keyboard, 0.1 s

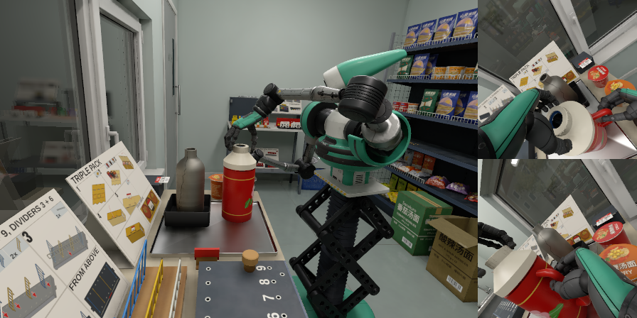R 15 360 1051, 9 13 -99, -100 0 -9, 4, tips 15 38 125, 21 56 125, 4 56 125, -12 57 122, -27 59 109. L 23 235 967, 1 100 1, 99 -1 13, 72, tips 15 -4 124, 21 -90 125, 4 -90 125, -13 -91 122, -27 -91 109. Base. Camera 519, 2 28 96, 100 -6 0

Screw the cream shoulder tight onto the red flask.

R> x1 thumb 1 -1 0 L> a1 q12
